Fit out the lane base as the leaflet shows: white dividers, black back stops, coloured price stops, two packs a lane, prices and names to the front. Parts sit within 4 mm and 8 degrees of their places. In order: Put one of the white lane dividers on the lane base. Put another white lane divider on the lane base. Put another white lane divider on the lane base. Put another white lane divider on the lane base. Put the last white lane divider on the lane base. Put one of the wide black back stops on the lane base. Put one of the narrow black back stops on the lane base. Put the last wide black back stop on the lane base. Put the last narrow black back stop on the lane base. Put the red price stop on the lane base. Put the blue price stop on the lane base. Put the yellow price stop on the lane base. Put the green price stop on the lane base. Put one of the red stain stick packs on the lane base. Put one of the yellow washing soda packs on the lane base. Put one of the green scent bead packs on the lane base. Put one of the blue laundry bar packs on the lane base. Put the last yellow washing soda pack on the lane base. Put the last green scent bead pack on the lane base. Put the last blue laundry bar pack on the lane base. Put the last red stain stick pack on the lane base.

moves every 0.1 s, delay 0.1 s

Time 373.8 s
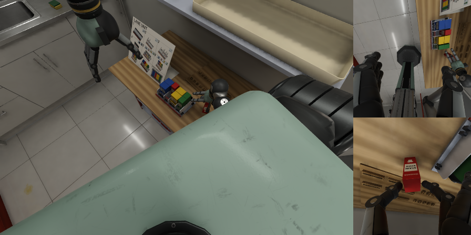C566 R551676352505596526405497532039t500471645i523603629m500527647r477603629e555631247 L452578329500600501585500552126t500576645i523426647m500426647r477426647e414492264 E469566

Rt500506500m500494500
Rt500506500m500494500
Rt500504499i500499501m500493498
Rt500511496i500495504m500482494r500497503
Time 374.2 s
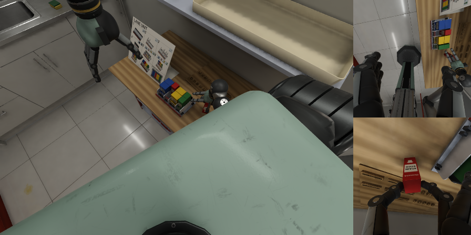C566 R551676352505596526405497532032t500475646i523603629m500525647r477603629e555631247 L452578329500600501585500552126t500576645i523426647m500426647r477426647e414492264 E469566

Rt500518493i500494505m500472488r500494505
R500498499t500520492i500494505m500471487r500492506
R500492499t500520492i500494505m500470487r500494505
R499485498i500494505r500494505
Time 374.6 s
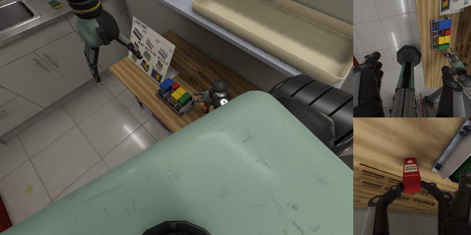C566 R551675352505596526405497532029t500476645i523596635m500523646r477596635e554632247 L452578329500600501585500552126t500576645i523426647m500426647r477426647e414492264 E469566

R494476498502501502500t500519493i500493505r500493505
R487467497504501503500i500493504r500494504
R479460495504502503500
R473458493502503503500i500495503r500496502
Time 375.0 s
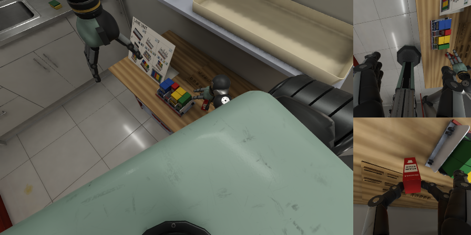C566 R545662351502595530406492533029t500476645i523587640m500523646r477589640e554632247 L452578329500600501585500552126t500576645i523426647m500426647r477426647e414492264 E469566

R470459494500503504500i500493504r500496503
R467462497498503504500i500493504r500495503
R462469503500504507500
R459476509503506510500r500501499
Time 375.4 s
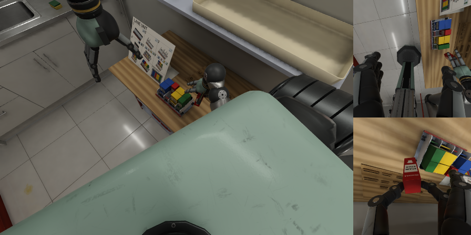C566 R530647350497595530409485538029t500476645i523581644m500523646r477584643e554633256 L452578329500600501585500552126t500576645i523426647m500426647r477426647e414492264 E469566

R456484513506507513500i500498501r500500499
R455490516508507514500
R454495519507508512500i500499500r500497502
R455498522504509508500r500495502
